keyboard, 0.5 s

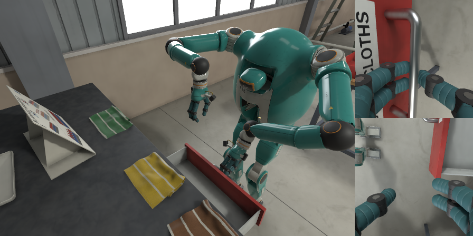R 81 553 777, 1 100 -6, -71 -3 -70, 45, tips 0 -31 146, 12 30 147, -12 30 147. L 185 754 602, -46 83 -32, 67 56 49, 4, tips 0 11 144, 12 -11 146, -12 -11 145. Base. Camera 1513, -2 59 81, 100 4 0

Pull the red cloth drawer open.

L> d16 w11 i1 l1 x4
